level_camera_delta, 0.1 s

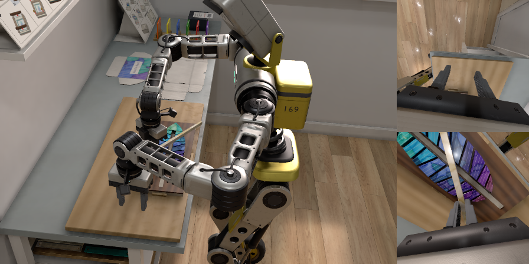R -128 1004 1220, 1 100 2, 72 1 -69, 12. L -154 926 888, 0 100 0, -97 0 26, 56. Base. Camera 1097, 2 60 80, 100 -3 0

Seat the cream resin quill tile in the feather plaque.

R518502467500465500497 L500500500 B500500500
